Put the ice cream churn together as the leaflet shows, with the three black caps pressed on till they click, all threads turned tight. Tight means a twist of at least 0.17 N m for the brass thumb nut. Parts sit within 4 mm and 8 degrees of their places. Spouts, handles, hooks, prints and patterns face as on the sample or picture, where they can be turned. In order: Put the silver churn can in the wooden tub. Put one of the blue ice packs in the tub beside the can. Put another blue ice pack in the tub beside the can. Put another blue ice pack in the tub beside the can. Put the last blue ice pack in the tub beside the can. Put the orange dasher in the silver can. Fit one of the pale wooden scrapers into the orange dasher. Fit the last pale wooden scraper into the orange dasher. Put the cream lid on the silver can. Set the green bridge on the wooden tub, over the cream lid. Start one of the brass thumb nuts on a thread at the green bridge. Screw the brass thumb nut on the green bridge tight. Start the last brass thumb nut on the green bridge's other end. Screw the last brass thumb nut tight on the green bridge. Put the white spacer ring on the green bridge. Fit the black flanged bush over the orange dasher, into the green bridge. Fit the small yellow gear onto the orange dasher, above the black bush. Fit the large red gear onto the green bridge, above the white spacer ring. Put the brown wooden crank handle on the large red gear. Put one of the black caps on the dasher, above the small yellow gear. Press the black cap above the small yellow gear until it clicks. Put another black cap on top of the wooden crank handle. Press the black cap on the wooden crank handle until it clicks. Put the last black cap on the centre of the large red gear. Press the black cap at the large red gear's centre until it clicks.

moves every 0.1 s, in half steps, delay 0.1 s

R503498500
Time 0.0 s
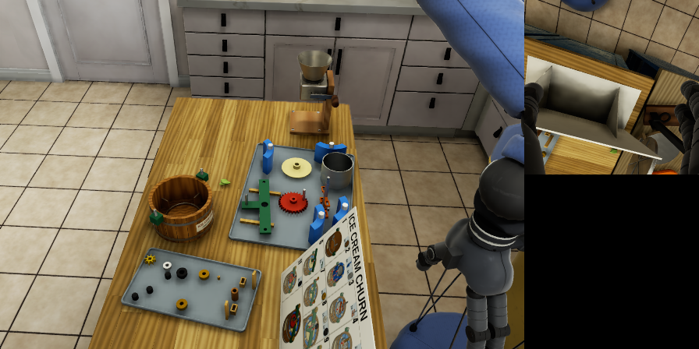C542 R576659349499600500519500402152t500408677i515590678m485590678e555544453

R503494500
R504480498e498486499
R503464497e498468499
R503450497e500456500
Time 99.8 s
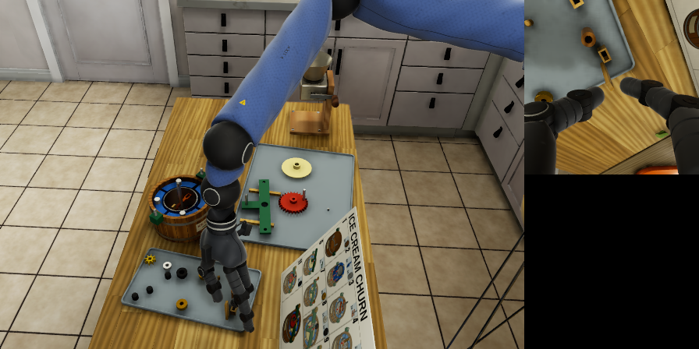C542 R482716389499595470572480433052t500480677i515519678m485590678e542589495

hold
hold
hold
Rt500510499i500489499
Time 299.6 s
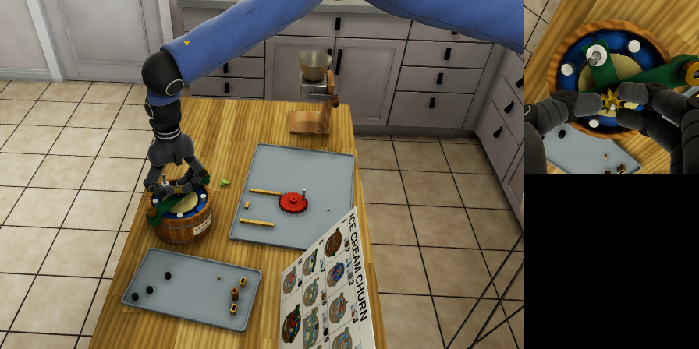C542 R449705463501600501587498550014t500479659i515516660m485516661e545579498

Rt500492500i500510500m500510500
Rt500495500i500510500m500510500
Ri500507500m500507500
Ri500503500
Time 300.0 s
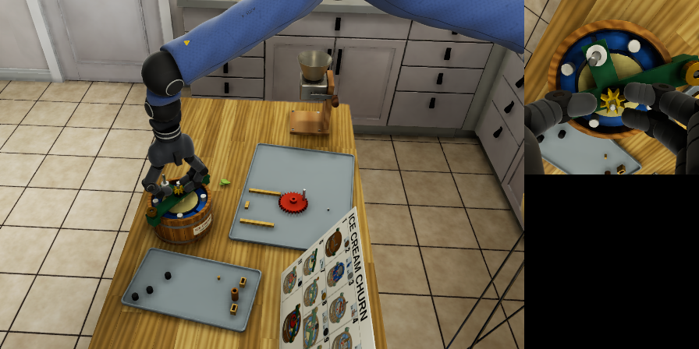C542 R449705463501600501587498550029t500472659i515524660m485524660e545579498

hold
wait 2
R503488497
R503474497
R511462499
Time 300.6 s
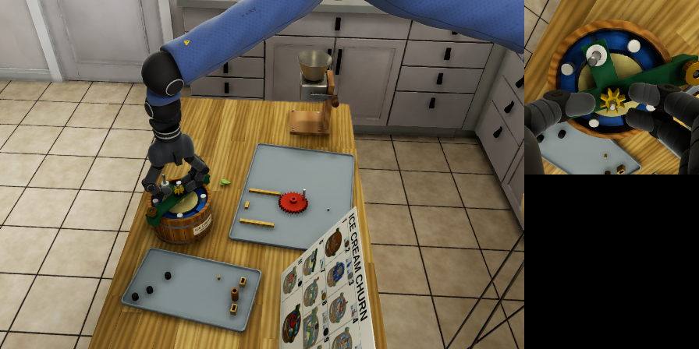C542 R449705463501600501587498550032t500472659i515526660m485526660e545578498

R526458503
R553466508500488500500
R585484517500472500500e542468562
R610502522500456500500
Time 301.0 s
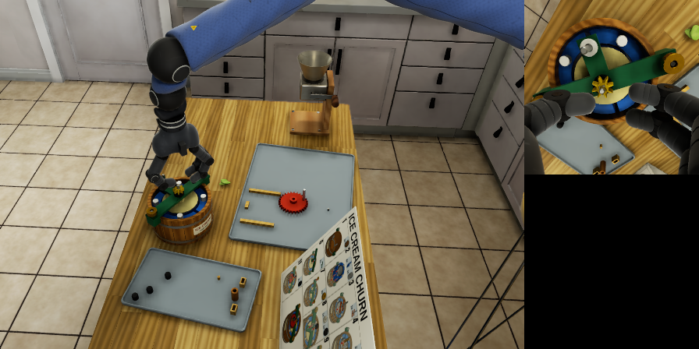C542 R455698464501600501585499553032t500472659i515526660m485526660e549573504

R620514522498442499500
R624524520498434499500
R624528520498430499500
R621530521498430499500
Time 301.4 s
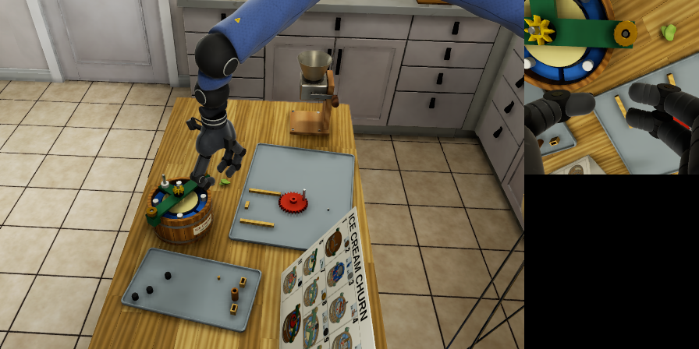C542 R478700469500600501558499581032t500472659i515526660m485526660e562566521

R621532521498432499500e565524575
R621534521498432499500e566532574
R620534522498434499500e570546575
R611534520498444499500e565546565
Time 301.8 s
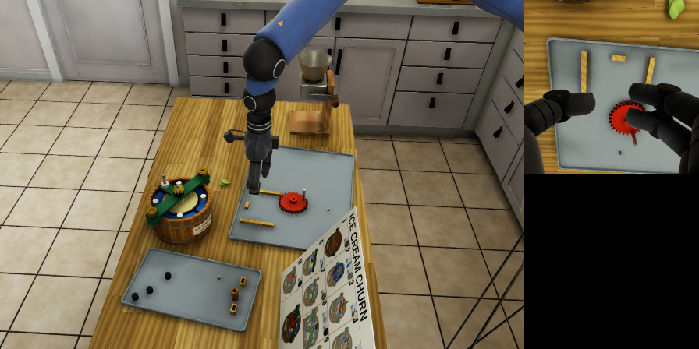C542 R504708474499600500511500599032t500472659i515526660m485527660e576568536

R598536517500462497500e557542556
R573532509500478497500e545548543
R546530505e531552531
R522522502500498500500
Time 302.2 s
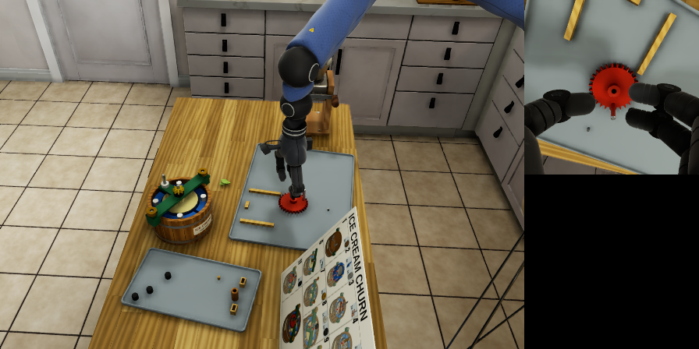C542 R524715478499600500480500598032t500472659i515526660m485527660e588577548

R507508498500500500500
hold
hold
hold
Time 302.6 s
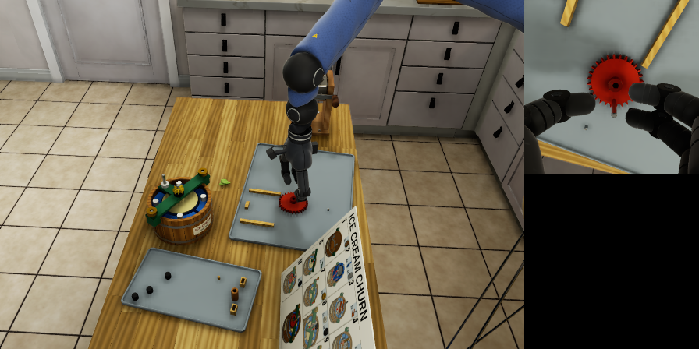C542 R527718479500600500479500598032t500472659i515526660m485527660e590581550

R502506501t500503500i500499500m500499500
R500518503t500505498i500498499m500498499
R500530500t500502500i500499500m500499500
R500538497t500503499i500498499m500498499
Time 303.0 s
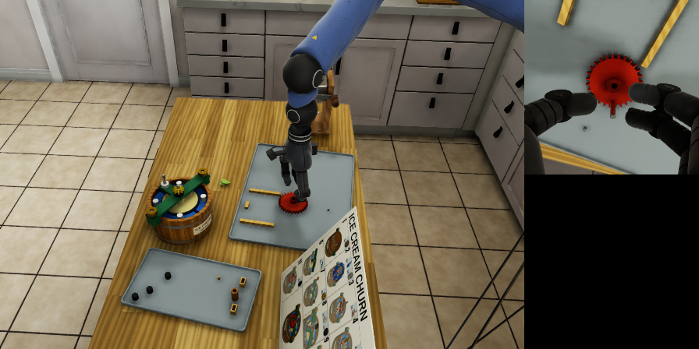C542 R527720479500600500479500598030t500474658i515526660m485526660e590583550

R501542498t500504499i500497499m500497499
R501540498t500505498i500496499m500496499
R503528497t500498501i500500501m500500501
R503516497
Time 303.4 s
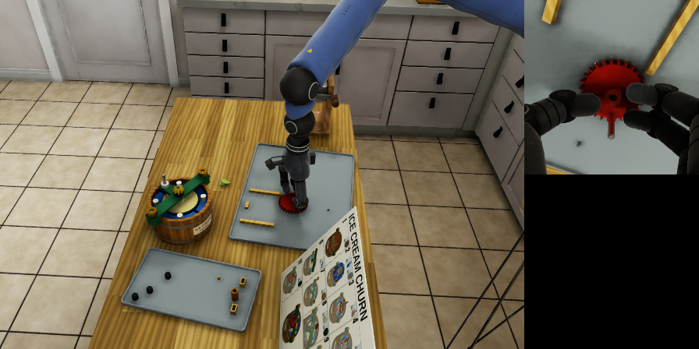C542 R526729480500600500479500598022t500478657i515523659m485523659e588588549

hold
hold
hold
R500498497t500505500i500495500m500495500
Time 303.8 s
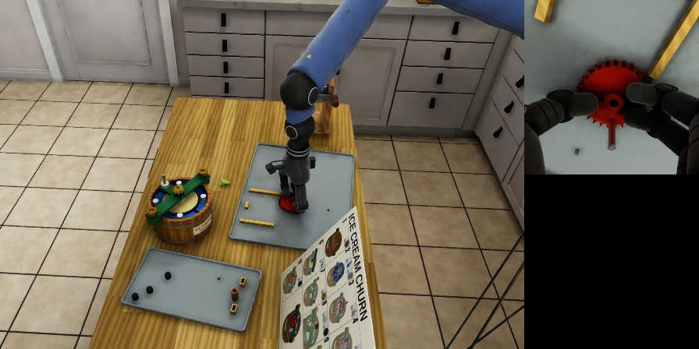C542 R526732479500600500479500598027t500474658i515524660m485524660e587590549

hold
Ri500495500m500495500
Rt500503500i500495500m500495500
Rt500503500i500495500m500495500
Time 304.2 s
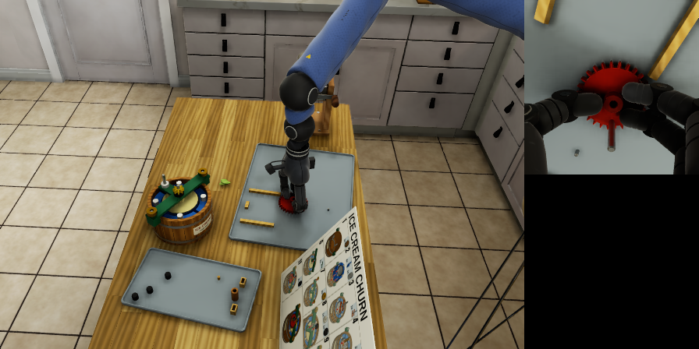C542 R526732479500600500479500598017t500479658i515519660m485519660e587590549

Ri500495500m500495500
Rt500503500i500495500m500495500
Rt500499500i500495500m500495500
Rt500501499i500499499m500499499
R503498497t500504497i500497498m500497498
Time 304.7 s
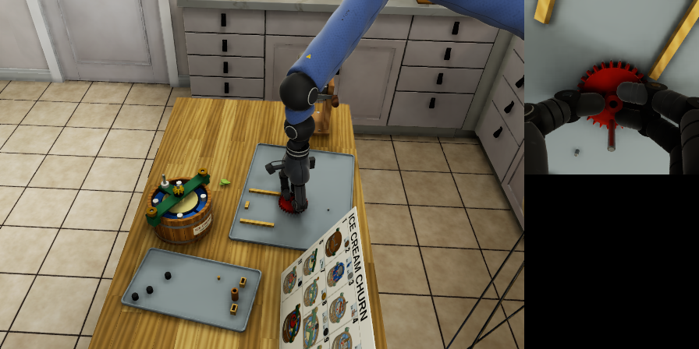C542 R526732479500600500479500598010t500481659i515514661m485513661e587590549

Rt500509495i500496496m500496496
Ri500494497m500495497
R500488497t500509496i500493497m500493497
R498472496
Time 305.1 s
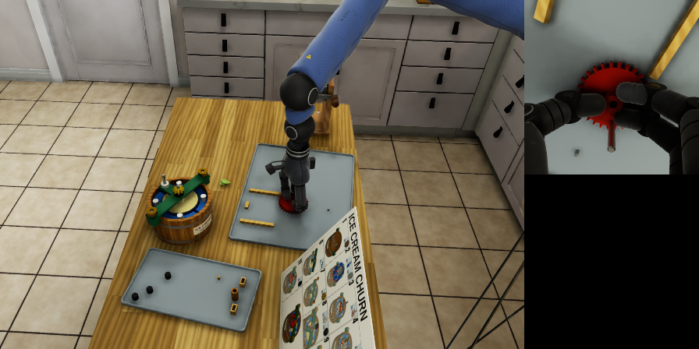C542 R526732479500600500479500598008t500483657i515514660m485514659e587590549

R486454488500512500500e492476491
R464440478501532498500i500492496
R445436472501554498500
R440446475501572498500
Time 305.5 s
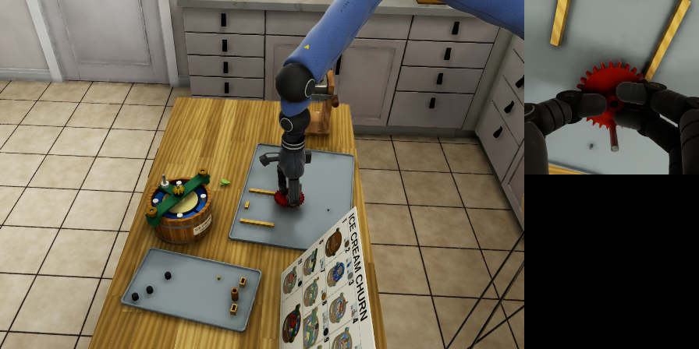C542 R521722477500600500495500600007t500483657i515514660m485513660e585585547

R446460481501584498500
R448466485500588500500e474504478
R448468487502590501500e474500478
R448468487502590501500
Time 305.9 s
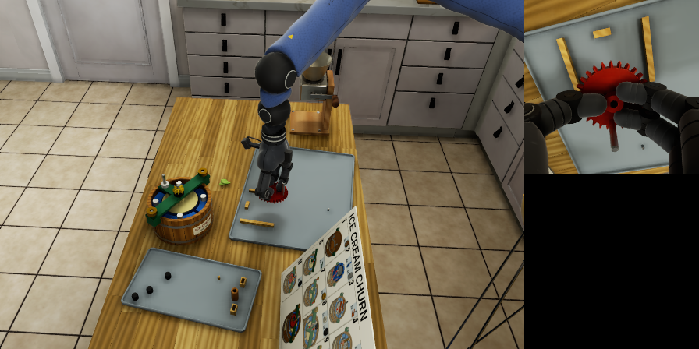C542 R509715473500600500553500585007t500483657i515514660m485513660e580584543

R448468487500588500500
R448468490500588500500
R447470492501590498500e469498471
R447472492503590500500e467476467
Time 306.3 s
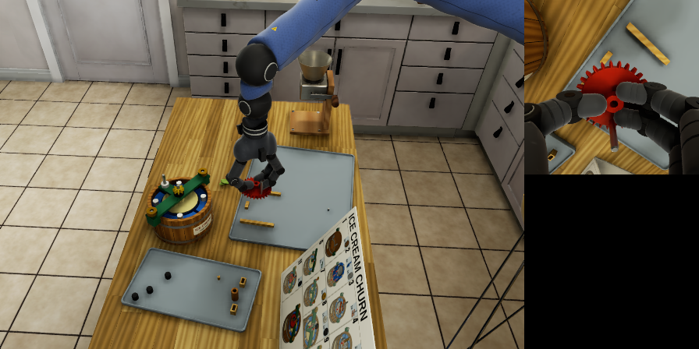C542 R498709472500600499594500535007t500483657i515514660m485513660e575585539

R445470493502588501500e470484470
R447468495502588501500e470484467
R447470497500590500500e468478463
R444468498502590501500e468484463
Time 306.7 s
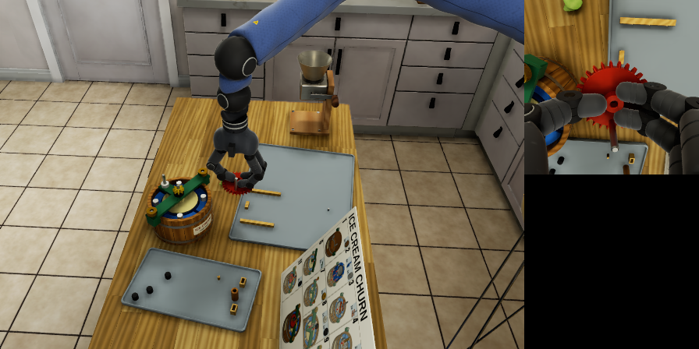C542 R486703471500600500596500470007t500483657i515514660m485513660e568581532

R444470498502590501500e470486464
R444472498500588500500e470492464
R446472496500588500500t500507497m500492495e470502464
R446472499500590500500e470494461
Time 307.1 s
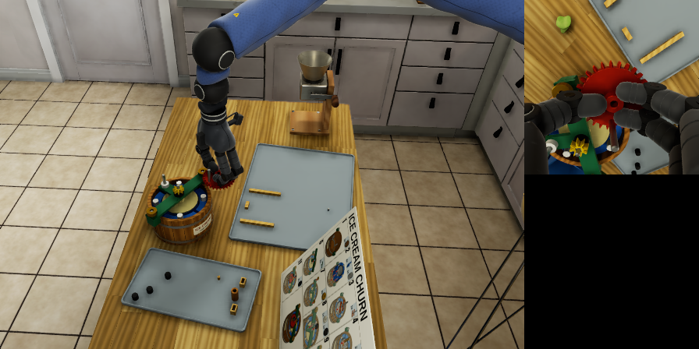C542 R474698471500600500557499418007t500483657i515514660m485513660e562577525

R444474498502590501500e468492457
R443472499502590501500e466490453
R442476498502588501500e463496448
R435474500502590501500e464506449
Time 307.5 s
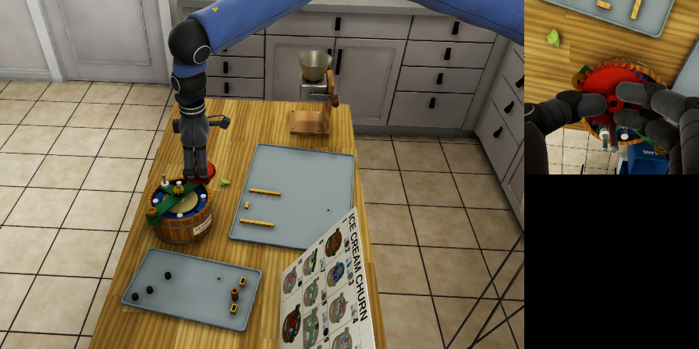C542 R461693471500600500495500400007t500483658i515514660m485513660e556575516

R426480501502584501500e456502431
R418486501500568500500e447512417
R426494498502544501500e452522420
R453506497500522503500
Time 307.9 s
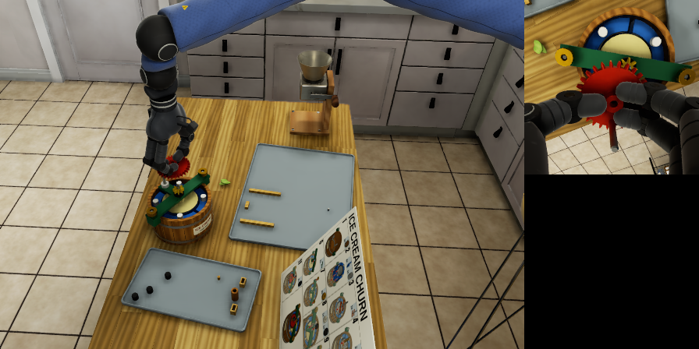C542 R445690471501600499443500418007t500483658i515514660m485513660e548574503

R480512499
R494504500
R501500498
R501498496502500501500
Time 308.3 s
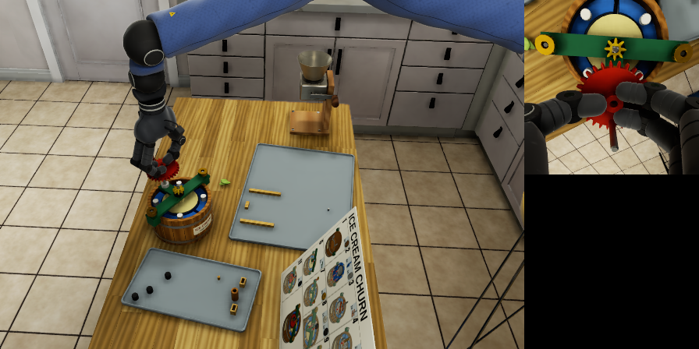C542 R440693472500600499439499421007t500483658i515514660m485513660e544578497

Rt500507498i500491495
hold
hold
R504496498
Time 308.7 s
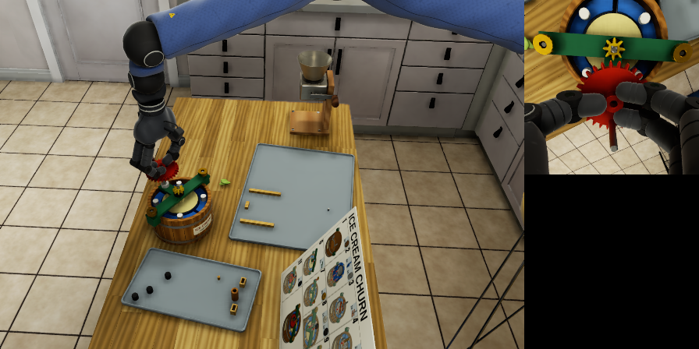C542 R440693471499600500439499421007t500483658i515514660m485513660e544578496

hold
hold
R503496497
R503500497497500500500
R503504497495502503500
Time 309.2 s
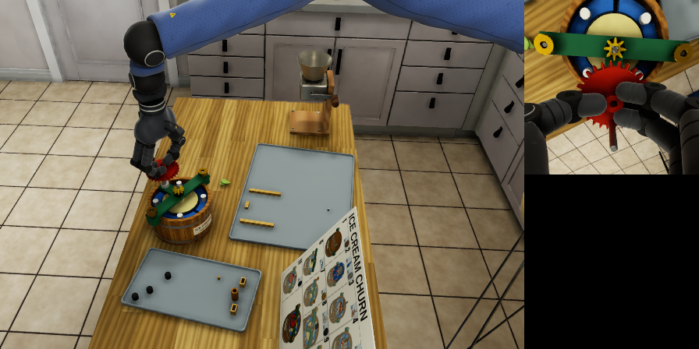C542 R440693471499600500439499421008t500483658i515514660m485513660e544578497

R504506498496502505500
R504506498497502503500
R503506497499500502500
R503506497
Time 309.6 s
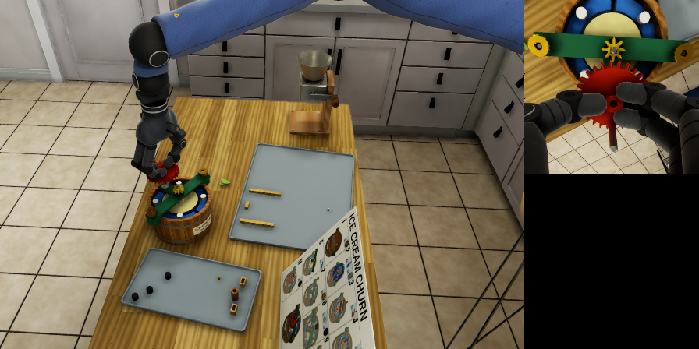C542 R440695471497600497438496422008t500483658i515514660m485513660e545580500

R503506497
R503506497
R503506497
R503508497
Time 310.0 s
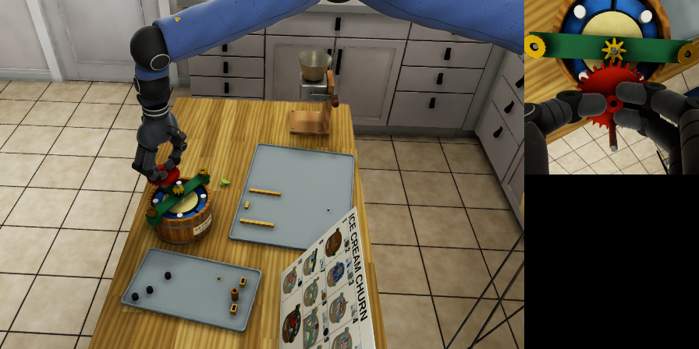C542 R440697471497600497438496422008t500483658i515514660m485513660e545581500

R503508497
R503508497
R503508497
R504508498
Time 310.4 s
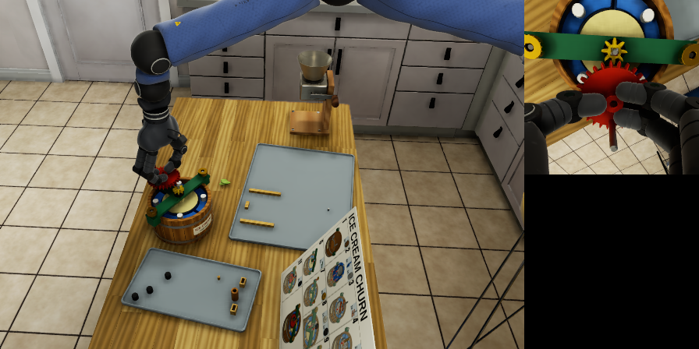C542 R440700471497600497438496422008t500483658i515514660m485513660e545583500

R504506498
R503506497
R503508497
R503506497
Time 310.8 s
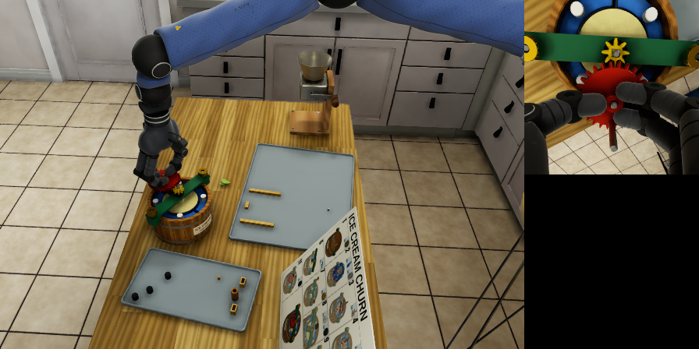C542 R440702471497600497438496422008t500483658i515514660m485513660e545584500

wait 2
Rt500505498i500493496m500493496
Rt500502499i500497498m500497498
Rt500499500i500501500m500501500
Rt500498500i500502500m500502500
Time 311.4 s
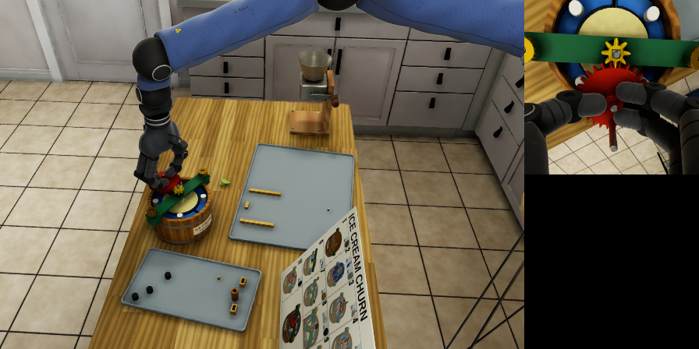C542 R440704471497600497438496422008t500483658i515514660m485513660e545585500

Rt500497500i500504500m500504500
Rt500496500i500504500m500504500
Rt500493501i500508500m500508500
Rt500493501i500506500
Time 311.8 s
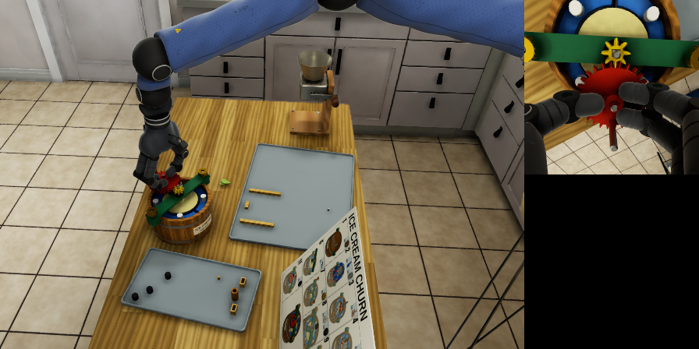C542 R440703471497600497438496422014t500480658i515517660m485517660e545585500

Rt500493501m500504500
Rt500495500
hold
R503484497
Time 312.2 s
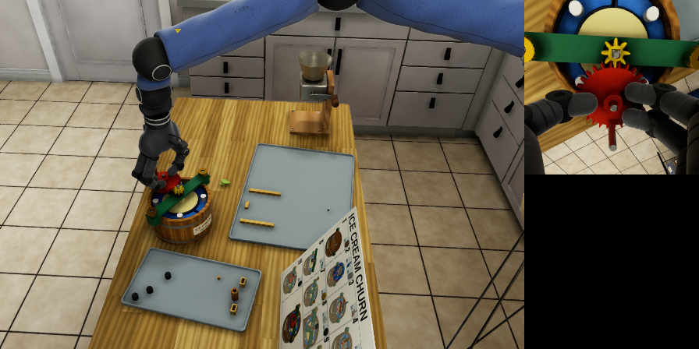C542 R440703471497600497438496422027t500473659i515523660m485523660e545585500

R503466497t500500501
R503444497t500503501
R505434494t500504500e499468492
R519446474500502500500e501468496
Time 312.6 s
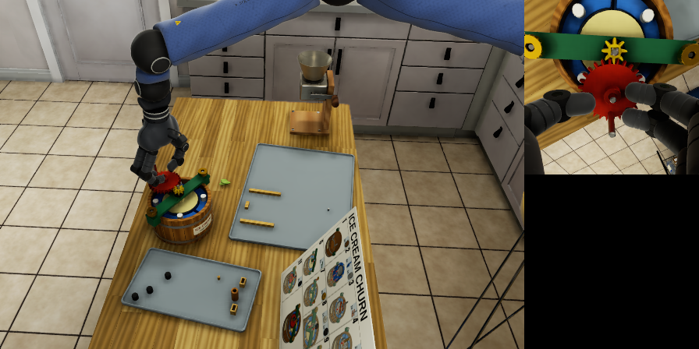C542 R440697471497600497438495422028t500472659i515523660m485523660e546582501

R535468449500506500500
R553498422501514498500t500501500
R564518405500524497500
R572534396500532497500
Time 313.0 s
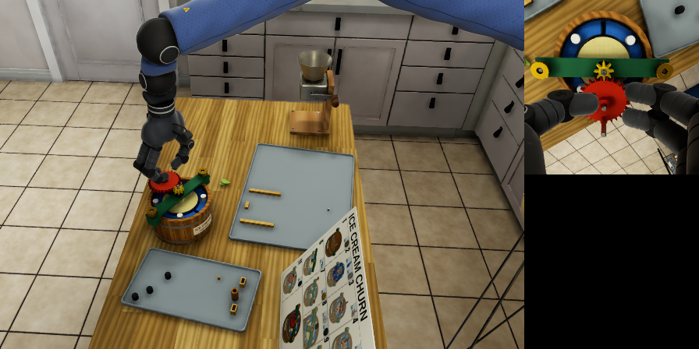C542 R446691462496600497434496425025t500475659i515523660m485523660e548576503

R572542396500534497500e490512487
R572546396501534496500e483508473
R569546396501536496500e480526470
R572552396500536497500e482548477
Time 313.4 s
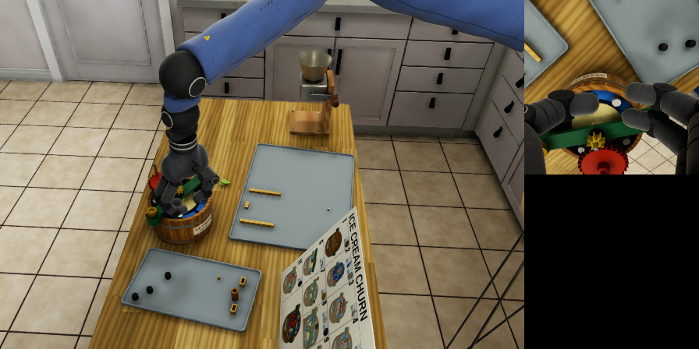C542 R461699441497600499418497443025t500475659i515523660m485523660e547579502

R569550399500536497500e482548475
R570552402500536497500e480552470
R568550400500534497500e479556466
R564550408500526497500e480550462
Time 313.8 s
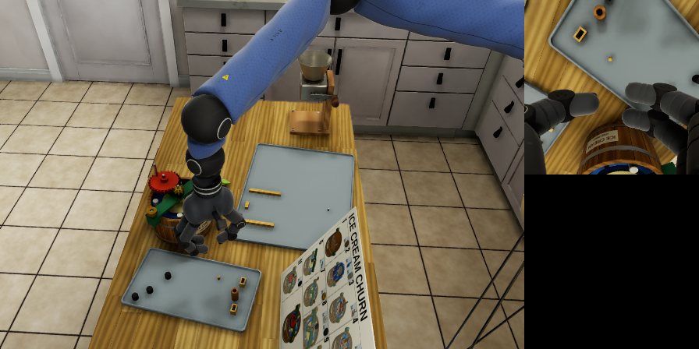C542 R475710420498600500406498467025t500475659i515523660m485523660e543588497

R556546421500516497500
R538538446498508499500
R520528470
R510518488
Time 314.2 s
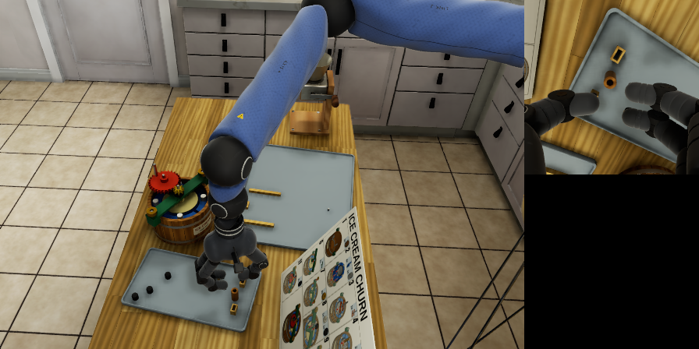C542 R486720404500600500402500480025t500475659i515523660m485523660e540597490

R505506494
hold
hold
R503506497501500498500i500499500
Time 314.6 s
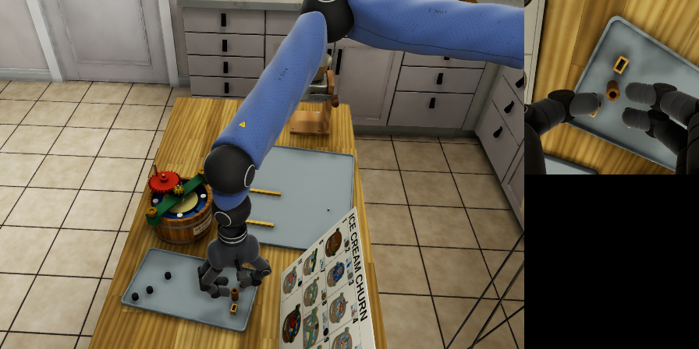C542 R487723402500600500402500480025t500475659i515523660m485523660e539599489

R503518500t500502499i500498499m500498499
R503526500t500500499i500499500m500499500
R501526498t500501500
R501522498
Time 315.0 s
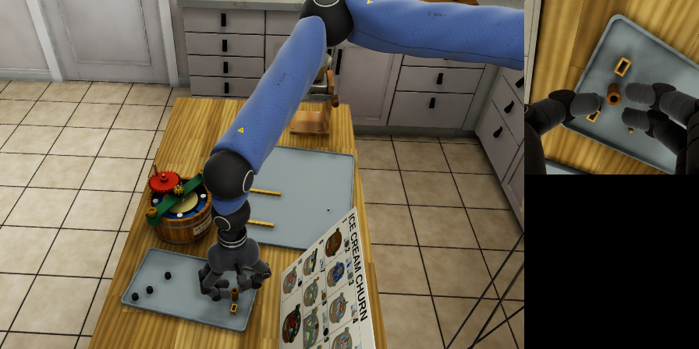C542 R488727403501600500402501480023t500476658i515522660m485522660e539601488

R503516497
hold
hold
hold
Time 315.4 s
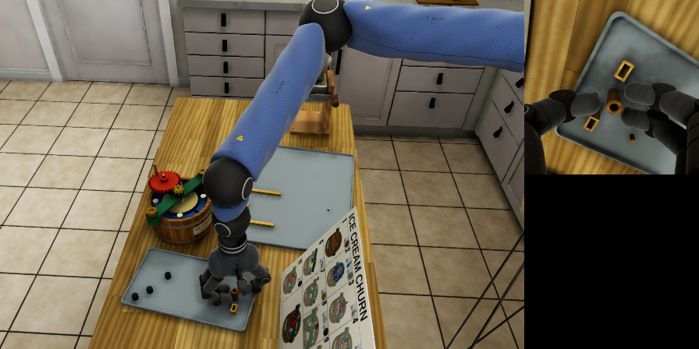C542 R488731402501600500402501480023t500477659i515522660m485522660e539604488

R501498498t500505500i500495500m500495500
hold
Ri500495500m500495500
Rt500503500i500495500m500495500
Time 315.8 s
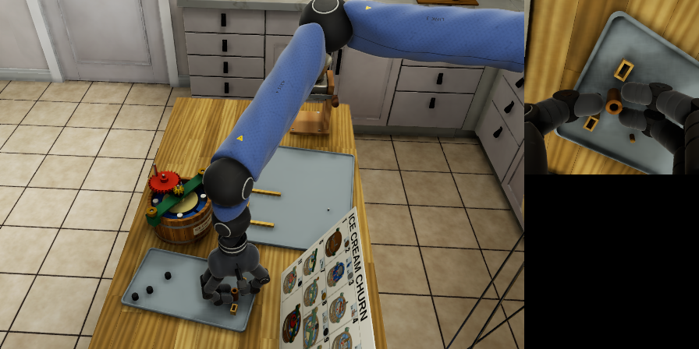C542 R488731402500600500402500480015t500481659i515518660m485518660e539604488

Rt500503500i500495500m500495500
Rt500503500i500495500m500495500
Rt500504500i500495500m500495500
Rt500499500i500499500m500495500
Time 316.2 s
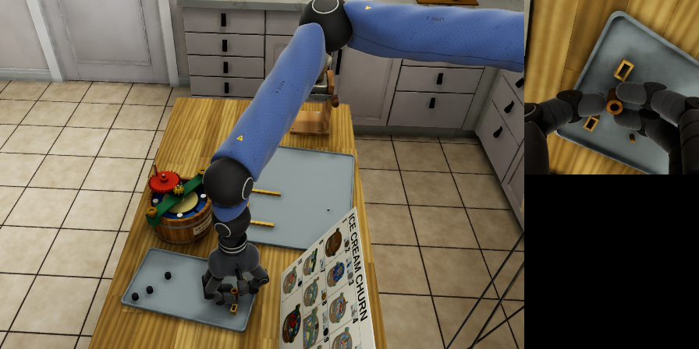C542 R488731402500600500402500480007t500483659i515513661m485513660e539604488

Rm500494499
Rt500502498i500497498m500498498
Rt500506497i500495498m500498498
Ri500495497
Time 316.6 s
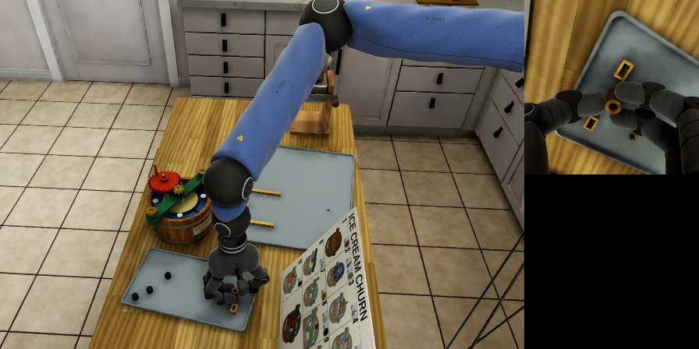C542 R488731402500600500402500480005t500483659i515512660m485509660e539604488

R501488498t500506497
R501474498t500505498i500495498m500497499e498482499
R492458509
R478450529m500497498
